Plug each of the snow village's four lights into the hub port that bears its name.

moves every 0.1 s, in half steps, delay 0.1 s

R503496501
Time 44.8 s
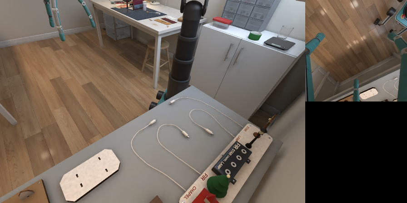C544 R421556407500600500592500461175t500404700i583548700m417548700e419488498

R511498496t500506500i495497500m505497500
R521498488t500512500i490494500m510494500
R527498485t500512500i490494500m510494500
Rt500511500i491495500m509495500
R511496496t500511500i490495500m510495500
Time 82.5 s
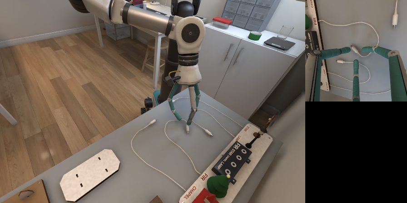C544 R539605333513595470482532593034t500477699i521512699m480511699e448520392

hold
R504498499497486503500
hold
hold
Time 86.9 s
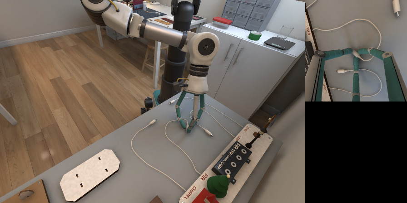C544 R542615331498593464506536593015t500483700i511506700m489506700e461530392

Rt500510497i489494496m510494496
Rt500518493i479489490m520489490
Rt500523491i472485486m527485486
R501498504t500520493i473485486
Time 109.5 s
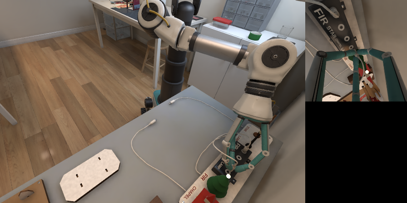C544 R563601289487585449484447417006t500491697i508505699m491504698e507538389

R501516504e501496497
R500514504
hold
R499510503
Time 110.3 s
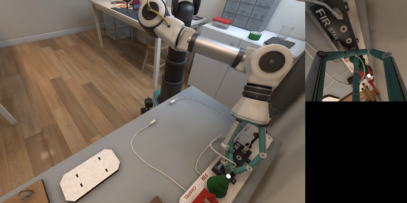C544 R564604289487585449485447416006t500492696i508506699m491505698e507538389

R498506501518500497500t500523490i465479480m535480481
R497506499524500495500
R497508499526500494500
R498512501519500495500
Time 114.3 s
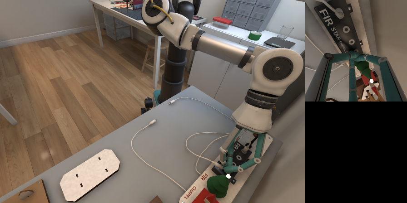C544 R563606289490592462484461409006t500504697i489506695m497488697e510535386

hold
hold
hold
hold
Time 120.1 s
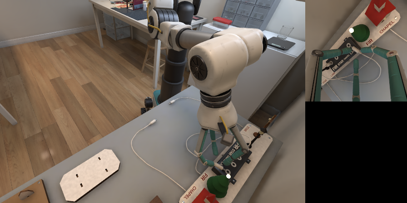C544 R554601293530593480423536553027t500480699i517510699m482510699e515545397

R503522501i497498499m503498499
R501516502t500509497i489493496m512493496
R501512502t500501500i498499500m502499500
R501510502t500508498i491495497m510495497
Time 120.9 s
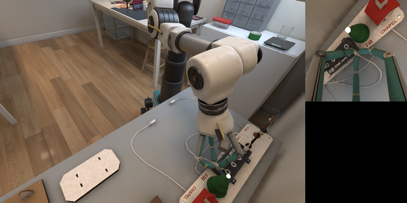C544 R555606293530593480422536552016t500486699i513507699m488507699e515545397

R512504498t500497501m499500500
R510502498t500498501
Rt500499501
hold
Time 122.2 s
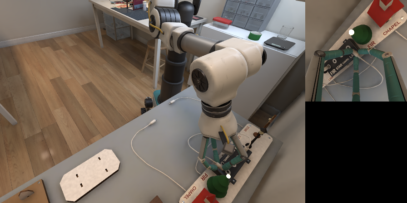C544 R556606292530593480422536552013t500484699i510505700m490505699e516544396

R501482502t500509497i489494496m511495496
R501468502t500510497i488493495m512494495
R501458502i486493494m514493494e493494492
R501464502t500508498i484492493m515492494
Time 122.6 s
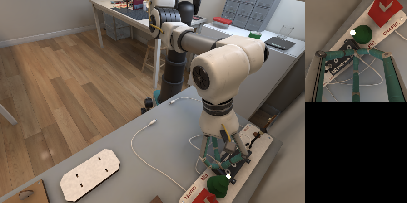C544 R556604292530593480422536552008t500488698i509504699m491505699e516544396

R501476502t500508497i482492492m517492493
Rt500510497i481491492m518491492
Rt500511496i480491491m520491491
Rt500511496i479490491m521490491
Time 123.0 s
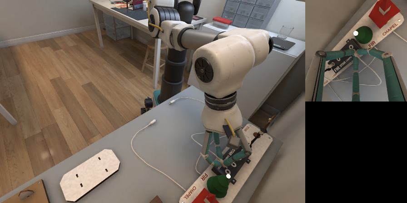C544 R556600292530593480422536552008t500488698i509504699m491504699e516543396

Rt500512496i477490490m523490490
Rt500513496i476489489m524489490
R503496503497494503500t500514495i474489488m525489488
R503494503492486507500t500515495i473488487m527488488
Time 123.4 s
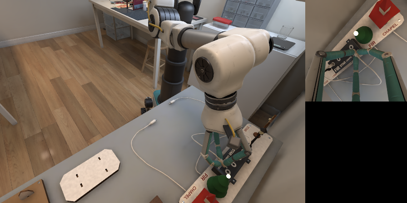C544 R556600292530593480422536552007t500489698i509504699m491504699e516543396

R506490504484472515500t500515494i471487486m528487486
R507486506479456523500
R509482507472440532500
R512480508468430540500t500508498i479491491m521492491
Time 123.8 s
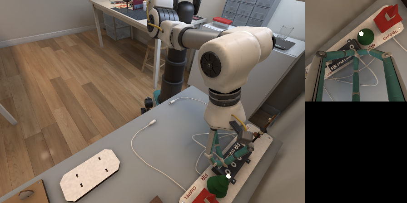C544 R556599292525594477412532536006t500490697i508505699m492504699e515544396

R517480506468422545500
R519482505469420546500m522493491e466500494
R521484505470418550500
R522488502473418551500
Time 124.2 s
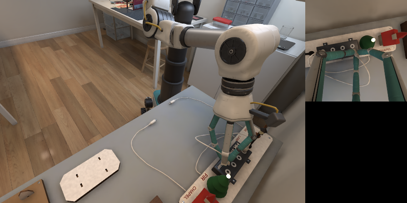C544 R558596292514594468401512492007t500489698i508505699m492505699e511545397

R522494502476418554500i478492491
R523498499479418556500
R523504498482420559500
R520506496485420560500
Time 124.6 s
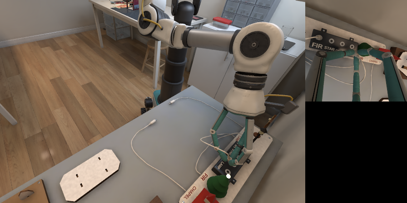C544 R561596291502591459416480450007t500489698i508505699m492506699e507544395

R518512495487424561500e492476473
R518514495489426560500e494476474
R513516495491436553500e499478477
R511514496494448545500t500512496i481489492m518488492e504482483
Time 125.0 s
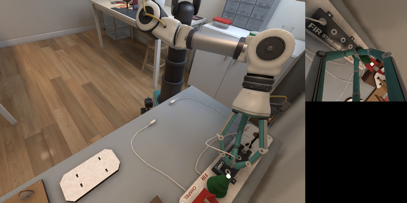C544 R563597290491587451454453425007t500489698i508505699m492506699e506541391

R507512497495464532500e504488488
R506508498497478520500
hold
hold
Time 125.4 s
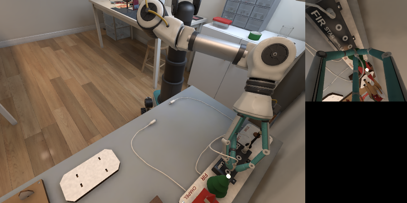C544 R563599288486583447478445419007t500489698i508504699m491504699e506539389

hold
hold
R503500503503494503500
R503504501507488506500
R503506501508484510500
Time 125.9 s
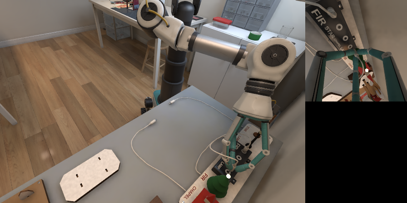C544 R563600288486584447480445419007t500489698i508504699m491504699e506538389

R503510501508484510500
R501514502507488506500
R501516502
R499516503
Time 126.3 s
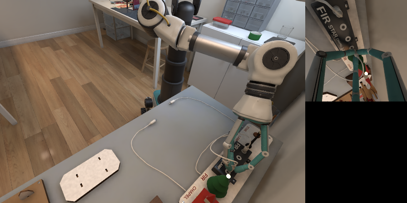C544 R563602288486585449489448415007t500489698i508504699m491504699e507537388

R500516504
Rt500513496i480488491m521489491
R499510503t500514494i477486489m524487489
Rt500516493i474485487m527486487
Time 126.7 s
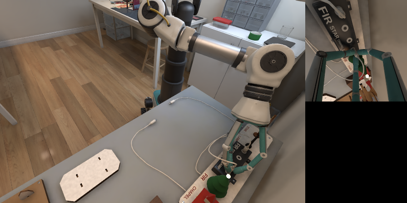C544 R564604288487585450491448415007t500490698i508505699m491504699e507537388

Rt500517493i473484486m528485486
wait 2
R501502502t500521491i466480481m535480481
R501498502t500523490i465479480m536479480
Rm537479479
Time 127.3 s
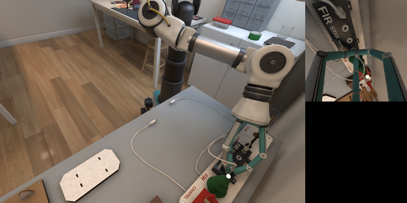C544 R564604288487585450491448415005t500492696i508505699m491505699e507537388

Rm536480480
R501498502t500516494i473484486m528485486
Rt500503500i491494496m510495496
R500496500511504496500t500495503i503501500m498502500
R499494496522508491500t500494503i505502501m496503501
R499492492531512486500t500494502i505502500m496503500
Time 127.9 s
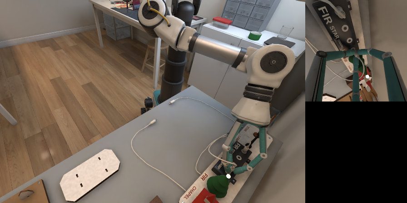C544 R564604288487586451490449414009t500489698i509506699m490505699e507537388

R499490492533514485500i503502500
R500488494535514484500t500499500i501501500m499500500
R499490496533514485500t500501499i499500500
R501492497525510488500
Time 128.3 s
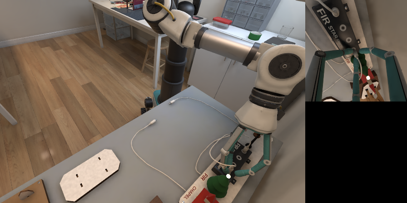C544 R563603288491594467481466408019t500484700i514508699m487508699e512532383

Rt500501500
hold
hold
hold
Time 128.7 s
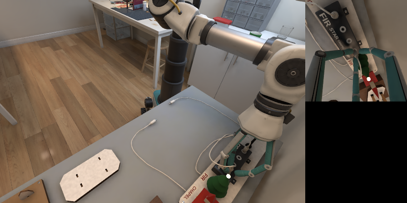C544 R564603288495597478475477406017t500485699i513508699m487507699e516527381

Rt500503500i498499500m503499500
Rt500505500i496498500m504498500
Rm504498500
Rt500504499i496497499m506497498
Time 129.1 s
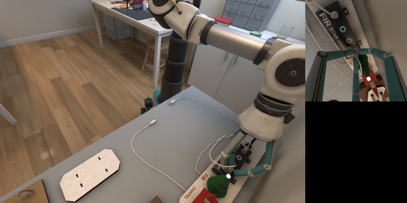C544 R563603288495597478475477406011t500489700i510506699m489506700e516527381

Rt500511496i488493495m514492494
Rt500512495i486492494m516491493
Rt500512496i486492494m516491494
Rt500511496m515491494
hold
Rt500510497i487493495
hold
Ri488493495m514492494
hold
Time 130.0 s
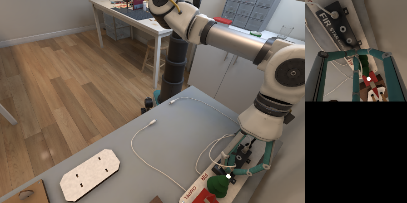C544 R563603288495597478475477406007t500491699i509505699m491506699e516527381

Rt500509497i489494496m513493495
Rt500508497i490494496m512493495
hold
R499496503
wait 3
R500500504
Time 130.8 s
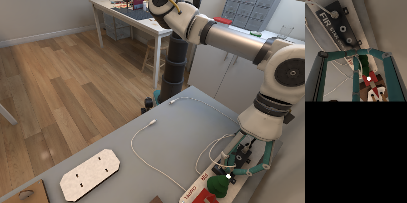C544 R563603288495597478475477406007t500491699i509505699m491505699e516527381

R500504504
R500508506
R500512506
R500512506t500510497i487492495m515491494
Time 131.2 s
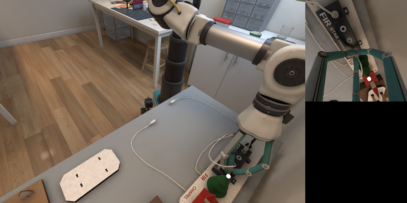C544 R563603288495597478475477406007t500491698i509505699m491506699e516527381

Rt500512496i484491494m517489493
Rt500514495i482489492m519488491
Rt500513495
Ri484490493m518488492
Ri483490493
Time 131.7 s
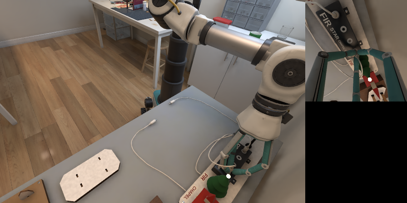C544 R563604288495597477475477406006t500492698i508505699m491506699e516527381

Rt500513495i482489492m520487491
R500510504t500514495i481488492
R501512504m521487491
R501514504
R501514504
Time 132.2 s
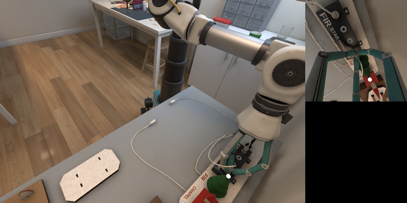C544 R563604288495597477475477406006t500493698i508505699m491507699e516527381

hold
hold
R500514506
R500516506
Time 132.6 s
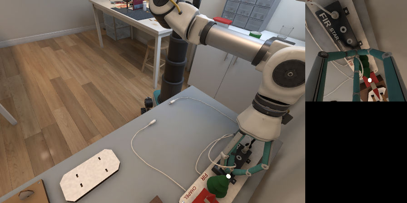C544 R563604288495597477475477406006t500493698i508505699m491507699e517527381

R501518508
R501518508
hold
hold
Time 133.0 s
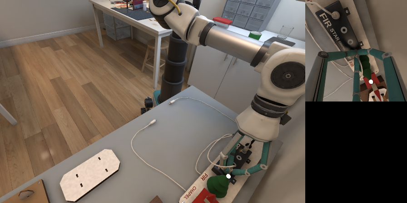C544 R564605289495597477475477406006t500493698i508505699m491507699e517528381

hold
R501506504t500513495i482489492m519487491
R501502504
R501498502
R501496502
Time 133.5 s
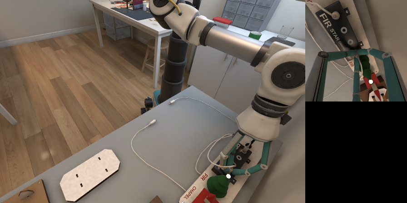C544 R564605289494597478475477406006t500493698i509505699m491507699e517528381

Rt500507497i487493494m513490494
Rt500497500i498500499m502497498
Rt500490501i506504500m494502500
Rt500490502i507505501m493503501
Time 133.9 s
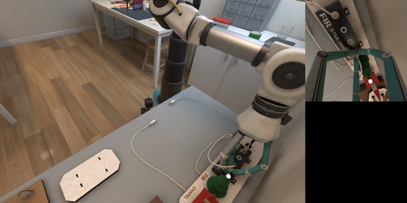C544 R563605288494597478475477406009t500490698i510505699m490506699e517527381

Ri507504501m493503501
Ri503502501m497502501
hold
Rt500501500
Ri499499500
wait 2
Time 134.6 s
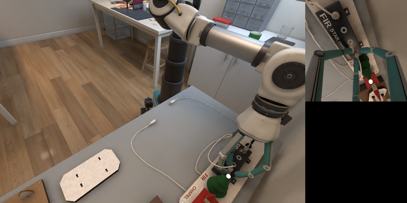C544 R564605289495597478475477406024t500482700i516509700m484510700e517527381

R502492506
R501486508
R502476516
R501466523
R497454536e463514504
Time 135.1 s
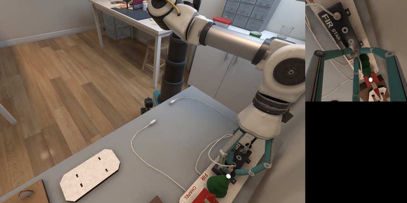C544 R564603290495597478475477406023t500482700i516509700m484510700e516528381

R487448550500502500500t500498500i502501500m499501500e450522509
R468448562504504499500t500495500i505503500m496502500e433530515
R446456570509510495500e421536524
R420470576515518488500
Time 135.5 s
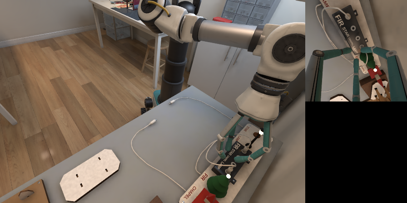C544 R561596297495597478474478406030t500478700i519511700m482511700e508532383

R399482578521524483500
R382494578528532478500
R373502575533536474500
R370510574536538475500
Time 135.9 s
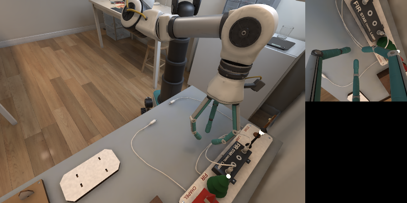C544 R546593309502599489460491409033t500477700i521512700m480512700e493539389

R370516574538540477500e409522548
R371524576539538478500e394504541
R372532573540538480500e374484534
R381540570537534484500e370468529
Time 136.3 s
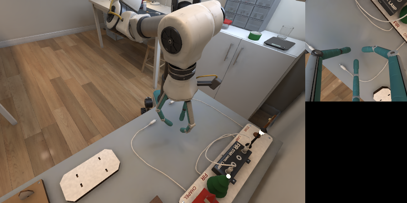C544 R526597322515599508442515420033t500477700i521512700m480512700e478543397

R394548563534532487500e391472529
R417550552526524490500
R438548539519516493500
R463536525511508496500
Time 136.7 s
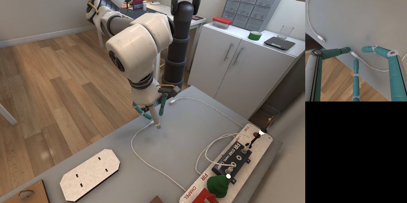C544 R510604332525594521432533434034t500477700i521512700m480512700e460540402

R479526517
hold
R498506505
hold
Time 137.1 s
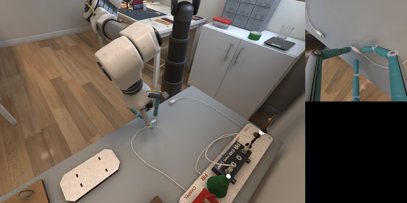C544 R506608335527593524431536437034t500477700i521512700m480512700e457540405

hold
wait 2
R503506503500502500500t500506500i495497500m505497500
R503516503
R503522503t500505500i495497500m505497500
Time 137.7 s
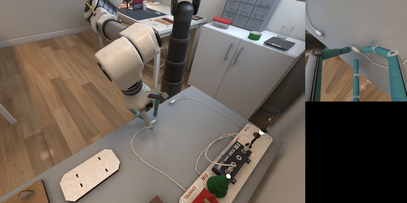C544 R506609335527593524431536437031t500479700i519511700m481511700e457540405

R501522504t500504499i496498499m505497499
R501518502t500501500i498499500m501499500
R501514502
R501510502t500499500
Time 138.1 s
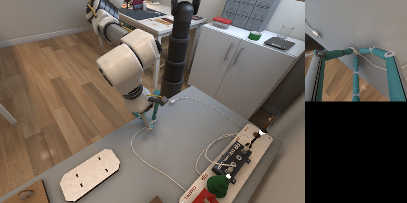C544 R506613335527593524431536438017t500485699i514508699m487507699e458541405

R503508503
R504504505
R507502506
R507502508
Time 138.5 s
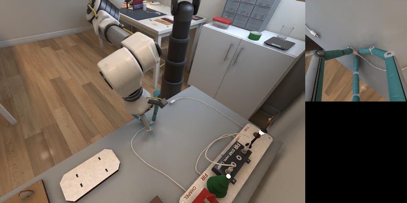C544 R506614335527593524430536438019t500484699i514508700m486508700e459542405

R508500510
R509500512
R509500512t500499501
hold
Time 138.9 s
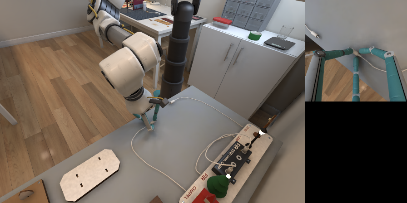C544 R507614336527593524431536438019t500484699i514508700m486508700e459542406

hold
R504500505
Ri497499500m503498500
Ri496497500m505497500
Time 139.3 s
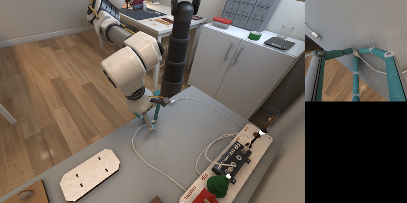C544 R508614336527593524430536438019t500484700i514508700m486508700e459542406

Ri496497500m505497500
Ri496497500m505497500
Rt500502499i498499499m503499499
Rt500509497i490495495m510495495
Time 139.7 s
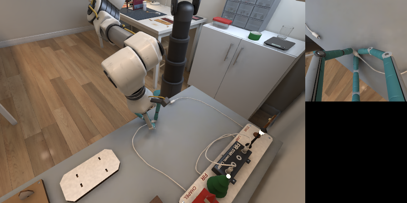C544 R508614336527593524430536438013t500484700i511506700m491505700e459542406

R501498504t500510497i488494495m511494495
R501492502t500510497i487493495m512493495
R501482502t500510497i486492495m514492494
R501468502t500511497i485492494m515492494
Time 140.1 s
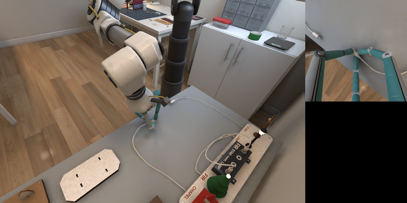C544 R508614337527593524431536438010t500486699i509505699m491504699e459542406

R501458502t500511497i484491494m517492493
R501464502i483491493m519491492
R501476502t500511496i481490492m520490491
Rt500512495i479490490m521490490
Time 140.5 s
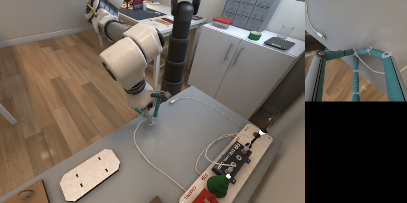C544 R508609336527593524430536438008t500488698i509505699m492504699e458541406

Rt500513495i478489490m522489489
Rt500514495i477488489m524488488
Rt500514495i475487488m525488488
Rt500515495i474487488m527487487
